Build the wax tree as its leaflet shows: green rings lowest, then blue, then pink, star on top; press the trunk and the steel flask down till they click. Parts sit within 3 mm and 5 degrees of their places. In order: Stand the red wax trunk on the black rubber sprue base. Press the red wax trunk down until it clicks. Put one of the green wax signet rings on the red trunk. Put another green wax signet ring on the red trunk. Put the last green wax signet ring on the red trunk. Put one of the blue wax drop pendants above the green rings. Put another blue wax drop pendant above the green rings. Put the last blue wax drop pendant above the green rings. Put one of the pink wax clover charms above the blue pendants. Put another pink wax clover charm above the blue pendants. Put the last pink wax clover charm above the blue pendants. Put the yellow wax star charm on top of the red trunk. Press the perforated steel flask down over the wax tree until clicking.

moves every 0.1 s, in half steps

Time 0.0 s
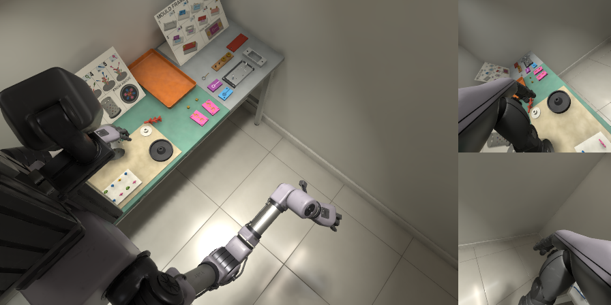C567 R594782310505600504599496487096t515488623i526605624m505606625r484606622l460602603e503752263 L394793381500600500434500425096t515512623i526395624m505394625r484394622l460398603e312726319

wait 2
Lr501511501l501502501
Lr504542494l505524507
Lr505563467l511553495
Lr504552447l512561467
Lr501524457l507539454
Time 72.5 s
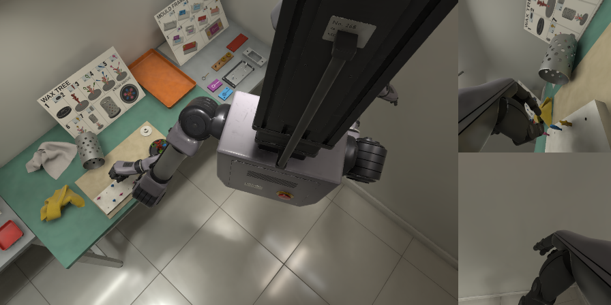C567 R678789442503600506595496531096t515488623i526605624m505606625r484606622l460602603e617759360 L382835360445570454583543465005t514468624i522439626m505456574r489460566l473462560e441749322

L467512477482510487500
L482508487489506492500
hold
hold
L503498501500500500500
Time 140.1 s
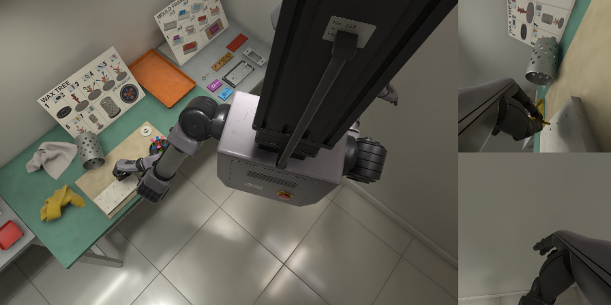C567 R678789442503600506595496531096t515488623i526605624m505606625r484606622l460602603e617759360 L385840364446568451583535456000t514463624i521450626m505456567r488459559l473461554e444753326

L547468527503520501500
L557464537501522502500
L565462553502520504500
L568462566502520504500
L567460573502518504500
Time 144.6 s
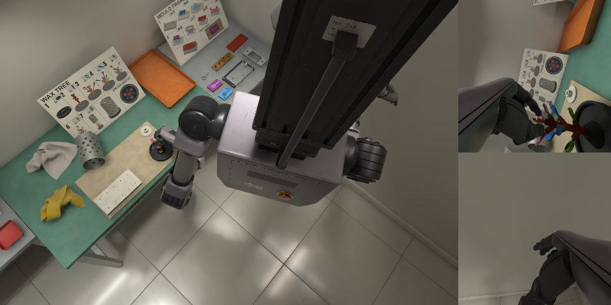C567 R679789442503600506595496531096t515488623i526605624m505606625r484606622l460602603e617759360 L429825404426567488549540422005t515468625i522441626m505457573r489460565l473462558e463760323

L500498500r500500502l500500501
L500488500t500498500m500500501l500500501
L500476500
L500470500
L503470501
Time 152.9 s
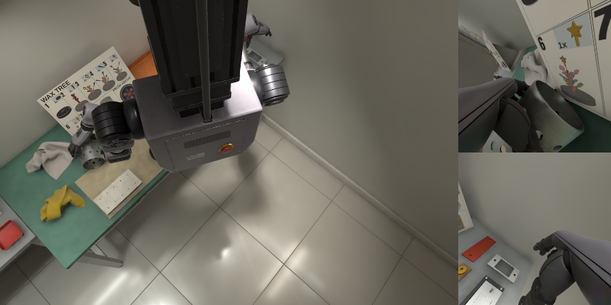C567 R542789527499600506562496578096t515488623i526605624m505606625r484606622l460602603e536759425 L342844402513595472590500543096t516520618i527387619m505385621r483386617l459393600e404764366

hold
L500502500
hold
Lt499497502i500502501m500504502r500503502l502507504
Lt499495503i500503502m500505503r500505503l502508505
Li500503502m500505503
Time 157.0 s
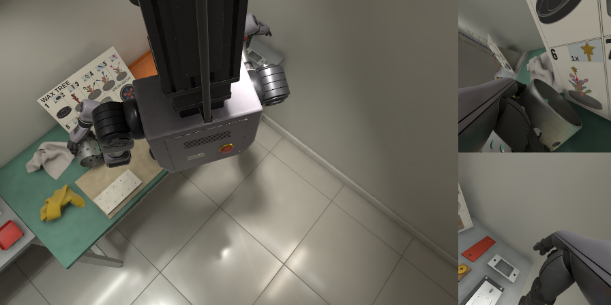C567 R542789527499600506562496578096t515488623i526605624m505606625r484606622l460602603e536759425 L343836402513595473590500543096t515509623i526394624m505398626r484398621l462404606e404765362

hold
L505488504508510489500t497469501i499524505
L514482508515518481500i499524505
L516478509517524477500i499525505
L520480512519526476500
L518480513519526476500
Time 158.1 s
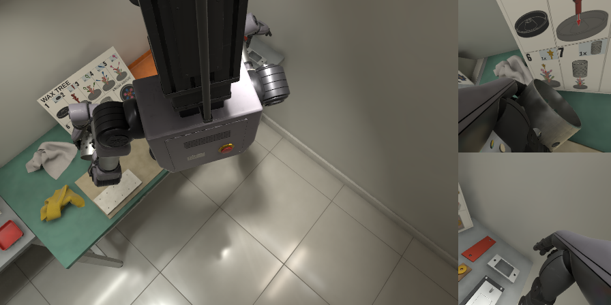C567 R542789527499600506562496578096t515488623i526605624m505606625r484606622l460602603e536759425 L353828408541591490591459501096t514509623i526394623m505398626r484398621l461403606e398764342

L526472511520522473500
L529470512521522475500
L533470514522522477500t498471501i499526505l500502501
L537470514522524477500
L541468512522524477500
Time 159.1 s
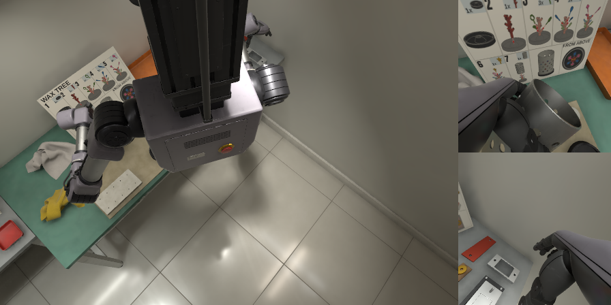C567 R542789527499600506562496578096t515488623i526605624m505606625r484606622l460602603e536759425 L375814414571571499559440446096t514509623i526394624m505398626r484398621l462404606e385753324

L546474505524524480500
L546474505526524481500
L542476502526524481500t500472502i498526505r501513502l500503501
L541476500526524481500
L538474500525522479500
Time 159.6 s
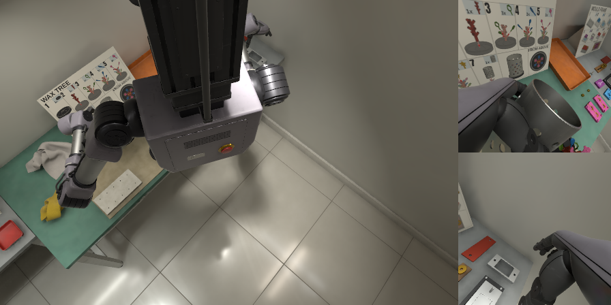C567 R542789527499600506562496578096t515488623i526605624m505606625r484606622l460602603e536759425 L387809414580560497537446424096t514509623i526394624m505398626r484398621l462404606e381749319

L538474500525522479500t500471502i498526505l500501500
L536472499525520479500
L537470496527520479500
L537468496527518479500
L540466494527518479500
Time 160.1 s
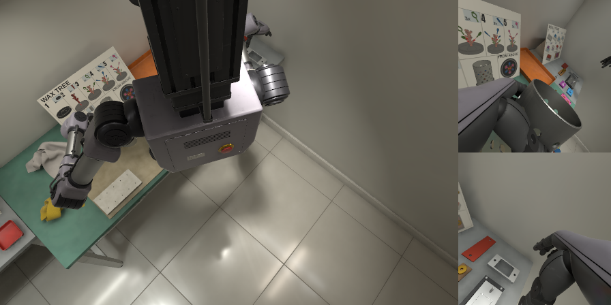C567 R542789527499600506562496578096t515488623i526605624m505606625r484606622l460602603e536759425 L398801413589545493510464407096t515510623i526394624m505398626r484398622l462405606e378746318

L545466494527518479500
L552466490526518477500
L565470485526520477500
L575478480525520479500
L580492475523516483500
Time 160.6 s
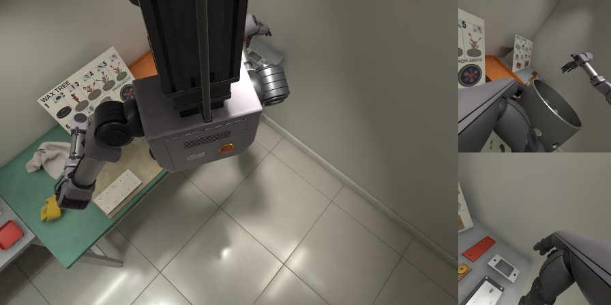C567 R542789527499600506562496578096t515488623i526605624m505606625r484606622l460602603e536759425 L412794410594531487491485402096t515510623i526394624m505398626r484399622l462405606e382749318

L575502475518514488500
L563508477514510492500
L544510485512506496500
L522508490
L507502496504500498500
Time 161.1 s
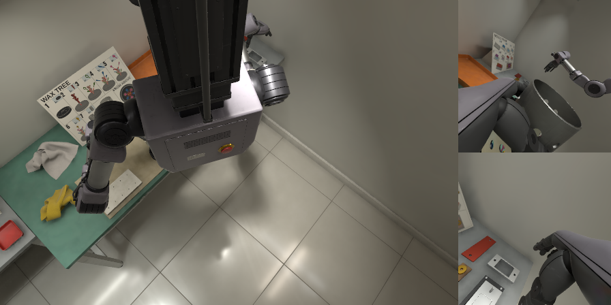C567 R542789527499600506562496578096t515488623i526605624m505606625r484606622l460602603e536759425 L428795404595525482481501402096t515510623i526395624m505398626r484399622l462405606e394755316

hold
L498496501500500500500
hold
hold
L498500501
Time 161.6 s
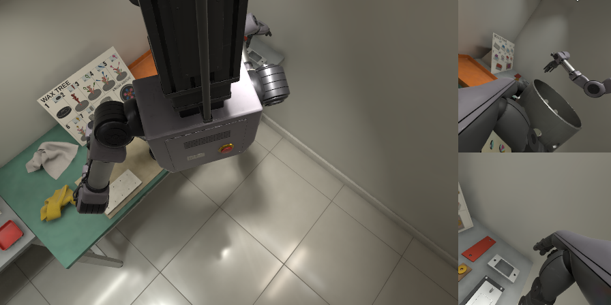C567 R542789527499600506562496578096t515488623i526605624m505606625r484606622l460602603e536759425 L428795404595525482481501402096t515510623i526395624m505398626r484399622l462405606e394755316

L498506501502502499500
L498522501
L498538501
L500550500
L498556501
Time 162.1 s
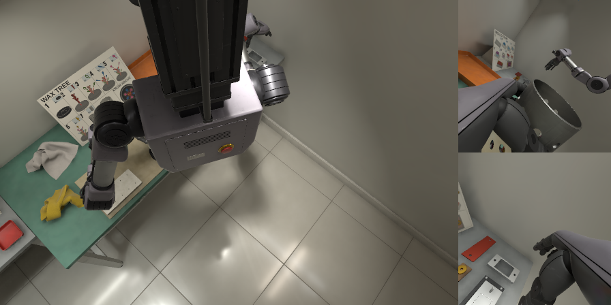C567 R542789527499600506562496578096t515488623i526605624m505606625r484606622l460602603e536759425 L428803404595525482480502402096t515510623i526395624m505398626r484399622l462405606e398758320

L498560501501500502500
L498560501
L500558500
L500556500t501470502i498525505r501511502l499501500
L498552501i498525505l499501500
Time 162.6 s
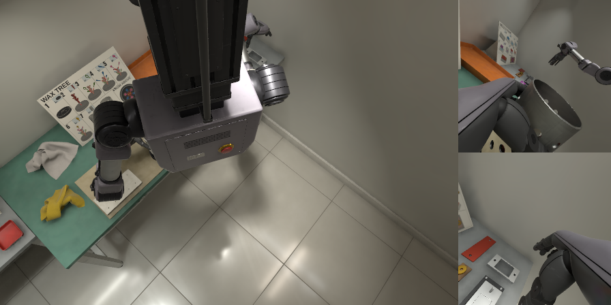C567 R542789527499600506562496578096t515488623i526605624m505606625r484606622l460602603e536759425 L428819404595525482481503402096t515510623i526394624m505398626r484399622l462405606e403763329

L498542501i498525505m499518500l499501500
L498524501i498526505r501510502l499500500
Li498526505l499500500
Li498526505r501509501l499500500
L498498501500500500500i498526505l499501500
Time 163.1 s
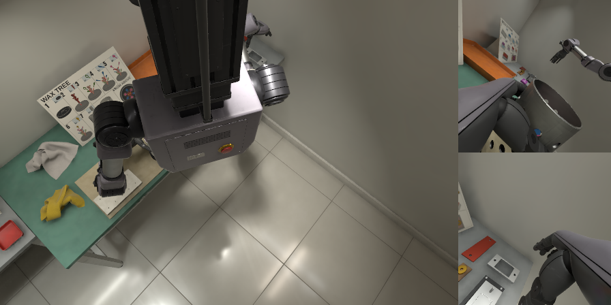C567 R542789527499600506562496578096t515488623i526605624m505606625r484606622l460602603e536759425 L428825404595525482480503402096t515510623i526394624m505398626r484399622l462404606e404765333

L498498501i498526505l499501500
Li498526505l499501500
Li498526505l499501500
L499500498i498526505l499501500
L498502501i498526505l499501500
L498506501499498498500i498526505l499501500
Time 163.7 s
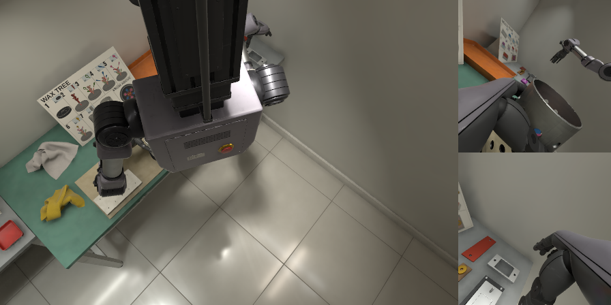C567 R542789527499600506562496578096t515488623i526605624m505606625r484606622l460602603e536759425 L428825404595525482480502402096t515510623i526394624m505399626r484399622l462405607e404765334

L499508503i498526505l499500500
L500510500500500500500i498526505l499500500
L500508500i498526505l499501500
L498508501i498526505l499501500
L498510501i498526505l499501500
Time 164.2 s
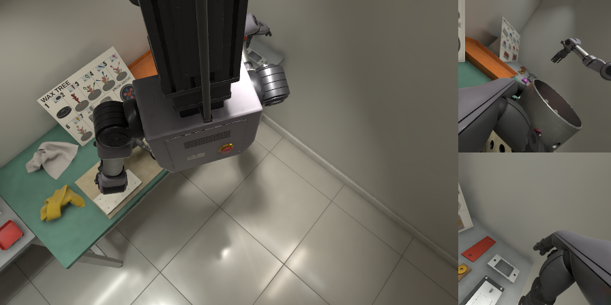C567 R542789527499600506562496578096t515488623i526605624m505606625r484606622l460602603e536759425 L428828404595524482481502402096t515510623i526394624m505398626r484399622l462405607e404765336

L498512501i498526505l498501500
L500514500i498526505l498501500
L500518500i498526505r502509501l498500500
L501522497t497470502i498526505r502509501l498500500
Li499527505m500517500r502509501l498499499
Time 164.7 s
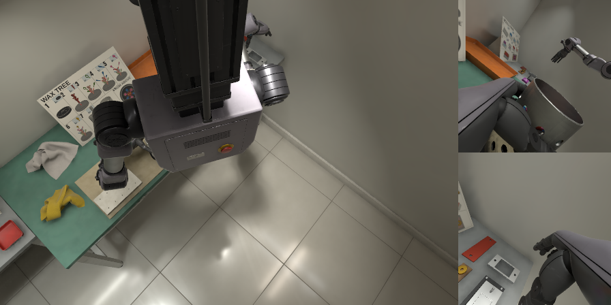C567 R542789527499600506562496578096t515488623i526605624m505606625r484606622l460602603e536758425 L428831405595524482481504402096t521511623i526394624m505399626r484400622l462405607e405766340

Lt496462501i498522505m500514500r500505501l500498499
L500506496
L500496496
L499490498
L500486500t499464501i498524505r500505501
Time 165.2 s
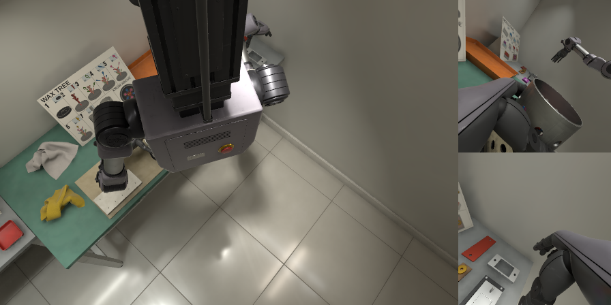C567 R542789527499600506562496578096t515488623i526605624m505606625r484606622l460602603e536759425 L428830404595525482481503402096t517509623i526392623m505398626r484398622l462404606e404766338

L500486500
Lt505464501l500501501
hold
Lt506464501r500507501l500503501
Lt506465501r500507501l499502501
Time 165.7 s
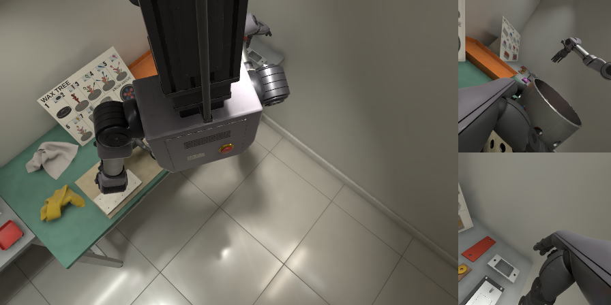C567 R542789527499600506562496578096t515488623i526605624m505606625r484606622l460602603e536759425 L428828404595524482481502402096t518509623i526393623m505397625r484397622l462404606e404765336

Lr500507501l499501500
Lr500507501l499498499
Lr500507501l500502501
Lm499516500r500507501l499500500
hold
L498498501
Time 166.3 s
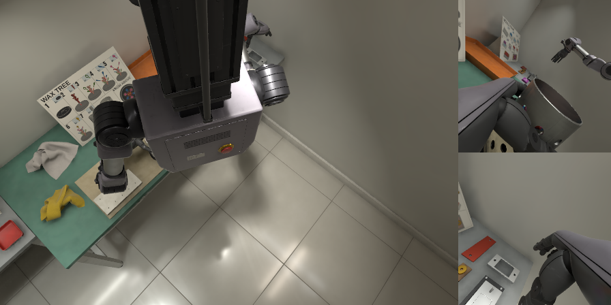C567 R542789527499600506562496578096t515488623i526605624m505606625r484606622l460602603e536759425 L428828404595524482481502402096t520509623i526393623m505397625r484398622l462404606e404765337

L498504501502500499500t504465501m499516500r500507501l499502501
L498512501t503473502i498517504m499512500r500505501l500501501
Lt501491502i499506502m500504500r500502500
Lt499500500i500499500m500499500r500499500l500499500
Lt498500500l500498499
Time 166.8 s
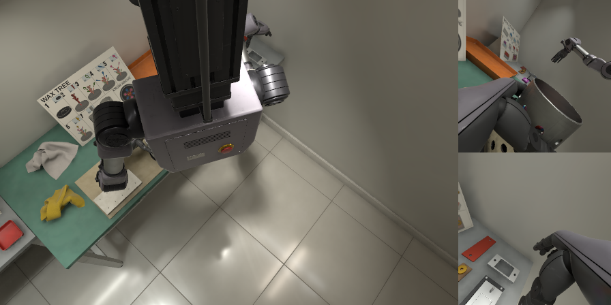C567 R542789527499600506562496578096t515488623i526605624m505606625r484606622l460602603e536759425 L428830404595524482481503402096t521511623i526391622m505397625r484398621l462405607e404765339

Lt499500500i500501500m500499500r500499500
Li500501500m500499500r500499500l500498499
Lt501501500i500499499m500497500r500497500l499497499
Lt500505498i501493495m500494497r499493498l499493497
Lt498510495i501490493m500491495r499490496l498490493
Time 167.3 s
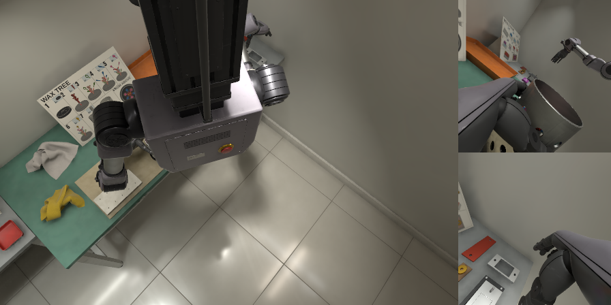C567 R542789527499600506562496578096t515488623i526605624m505606625r484606622l460602603e536759425 L428830404596524482481504402096t519516621i527387620m505392624r484392621l460399604e404765339

Lt496512493i501491494m500492495r499491495l498491494
Lt497506496i500496497l498493495
Lt498500499i500500501
L496500500m500499500
L479494503i500502502
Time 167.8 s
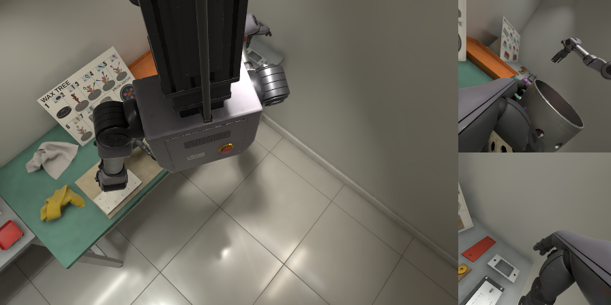C567 R542789527499600506562496578096t515488623i526605624m505606625r484606622l460602603e536759425 L428830404595524482481503402096t516521618i527381616m505385620r483385616l459390598e404765339

L460486506i500503502
L444480510i500503502l500499500
L439478513i500503502
L439476513
L436476512
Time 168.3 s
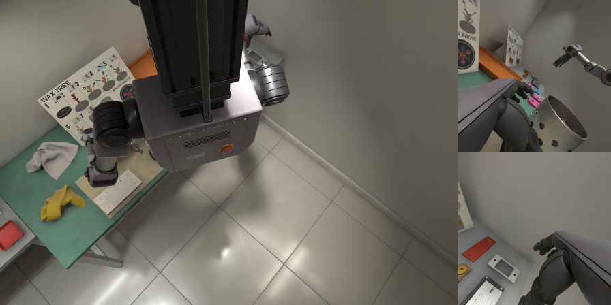C567 R542789527499600506562496578096t515488623i526605624m505606625r484606622l460602603e536759425 L413824407595524482481503402096t515521618i527385619m505385620r483385616l458390597e396763342

L424474514
L414470517
L414468517
L420470516
L439476513
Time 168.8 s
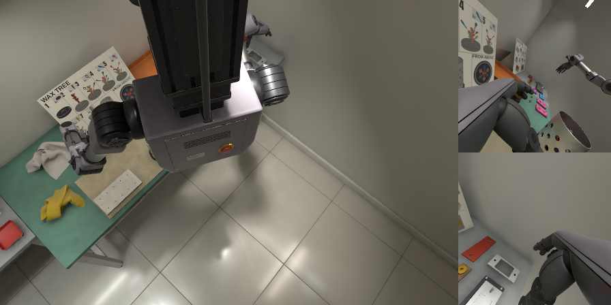C567 R542789527499600506562496578096t515488623i526605624m505606625r484606622l460602603e536759425 L392817411595524483481503402096t515521618i527385619m505385620r483385616l458390597e384757351

L457484509
L480492504498500501500
hold
hold
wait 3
L501500497
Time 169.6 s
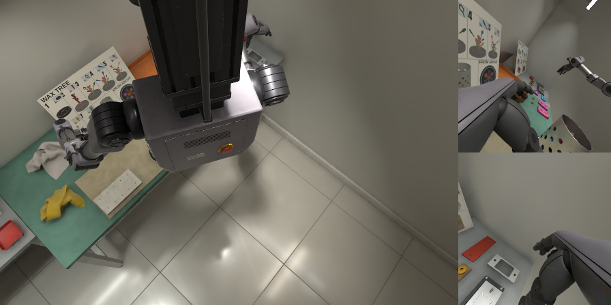C567 R542789527499600506562496578096t515488623i526605624m505606625r484606622l460602603e536759425 L388815412595524482481503402096t515521618i527385619m505385620r483385616l458390597e381755354

hold
hold
hold
hold
hold
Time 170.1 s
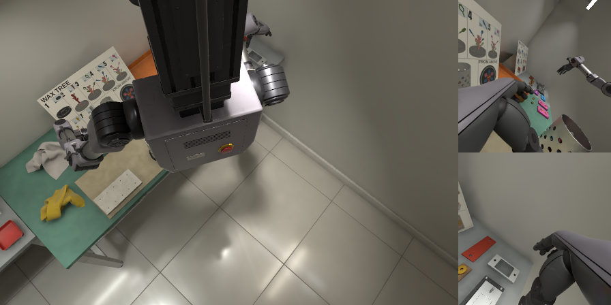C567 R542789527499600506562496578096t515488623i526605624m505606625r484606622l460602603e536759425 L388815412595524482481503402096t515521618i527385619m505385620r483385616l458390597e381755354

hold
hold
hold
hold
hold
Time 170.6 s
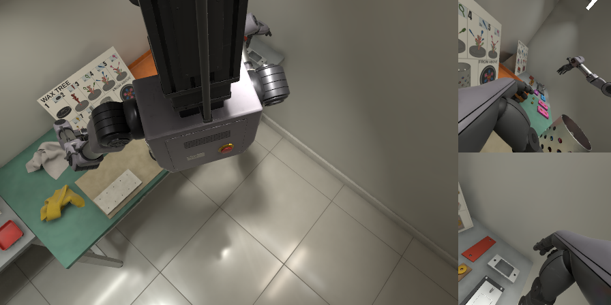C567 R542789527499600506562496578096t515488623i526605624m505606625r484606622l460602603e536759425 L388815412595524482481503402096t515521618i527385619m505385620r483385616l458390597e381755354

done
